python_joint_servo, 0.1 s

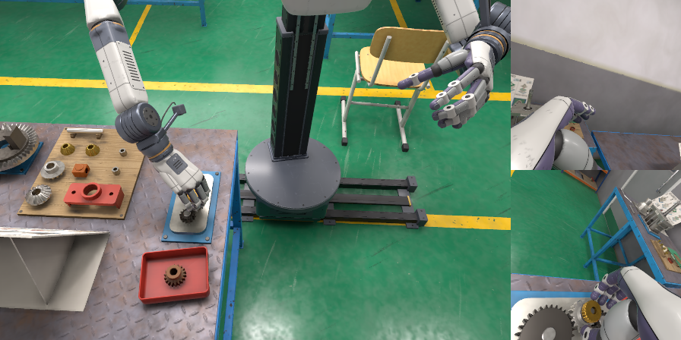R joints 66 75 -99 87 123 -31 -61, 491 -413 835, -1 0 -100, 69 73 -1, 38, tips 15 20 124, 21 73 125, 4 73 126, -13 74 122, -28 75 109. L joints 42 22 -28 107 -123 48 -132, 602 -5 1184, 9 -89 -44, -93 8 -36, 96, tips 15 12 123, 21 -106 124, 4 -106 125, -13 -107 122, -28 -104 102. Torso joints 753. Base. Camera 1003 -337 1547, -62 10 -78, 15 99 0
right.servo_j([1.149, 1.303, -1.735, 1.521, 2.139, -0.536, -1.056])
right.gripper.move(0.038)
right.move_thumb(0.015, 0.020, 0.124)
right.move_index(0.021, 0.073, 0.125)
right.move_middle(0.004, 0.073, 0.126)
right.move_ring(-0.013, 0.074, 0.122)
right.move_little(-0.028, 0.075, 0.109)
left.servo_j([0.725, 0.388, -0.482, 1.865, -2.153, 0.838, -2.301])
left.gripper.move(0.096)
left.move_thumb(0.015, 0.012, 0.123)
left.move_index(0.021, -0.106, 0.124)
left.move_middle(0.004, -0.106, 0.125)
left.move_ring(-0.013, -0.107, 0.122)
left.move_little(-0.028, -0.104, 0.102)
torso.move(0.753)
base.move(0.000, 0.000, 0.000)

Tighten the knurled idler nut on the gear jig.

right.servo_j([1.058, 1.211, -1.563, 1.339, 2.246, -0.883, -1.500])
right.move_middle(0.004, 0.073, 0.125)
left.servo_j([0.725, 0.389, -0.481, 1.864, -2.151, 0.838, -2.302])
